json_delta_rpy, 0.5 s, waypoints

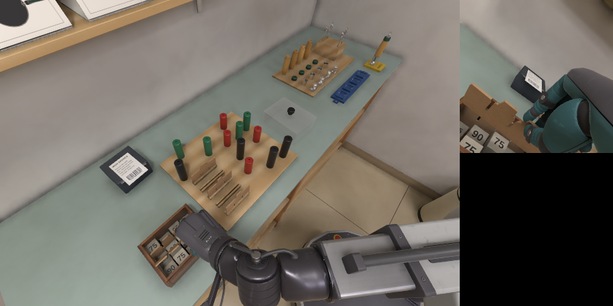R 607 448 1003, 38 3 -93, 93 2 38, 0, tips 15 41 122, 24 54 121, 5 53 123, -8 27 71, -18 30 65. Base. Camera 438 480 1538, 39 -43 -81, -74 -67 0

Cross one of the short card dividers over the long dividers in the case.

{"arm": {"position": {"x": 24.2, "y": -1.7, "z": 4.0}, "rotation": {"roll": 3.1, "pitch": 21.2, "yaw": 1.8}, "thumb": {"thumb_x": 2.9, "thumb_y": 23.1, "thumb_z": -11.2}, "index": {"index_x": -3.2, "index_y": -9.6, "index_z": -3.9}, "middle": {"middle_x": 0.2, "middle_y": -13.2, "middle_z": -7.1}, "ring": {"ring_x": -0.5, "ring_y": -0.2, "ring_z": -2.4}, "little": {"little_x": 0.6, "little_y": 1.1, "little_z": 2.3}}, "base": {"forward": 0.1, "left": -0.1, "turn_left": 0.0}}
